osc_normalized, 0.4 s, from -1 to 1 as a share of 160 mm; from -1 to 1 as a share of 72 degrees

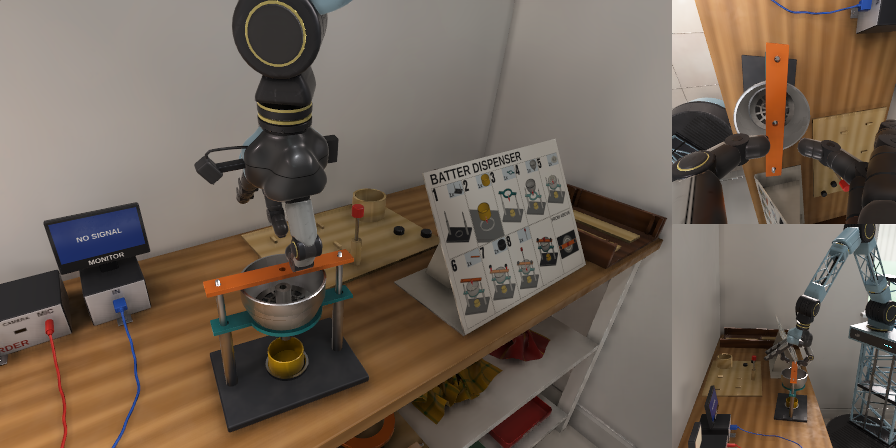R 698 -15 230, 10 -14 -99, 72 -67 16, 33, tips 0 -29 158, 30 122 160, 0 27 161, -30 124 157. Camera 465 406 520, 32 -82 -47, -93 -37 2

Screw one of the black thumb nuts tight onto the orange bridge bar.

[-0.005, -0.033, 0.040, 0.000, 0.000, 0.000, 0.57, 0.000, 0.000, 0.000, 0.000, 0.003, -0.007, 0.000, 0.000, 0.000, 0.000, 0.000, 0.000]
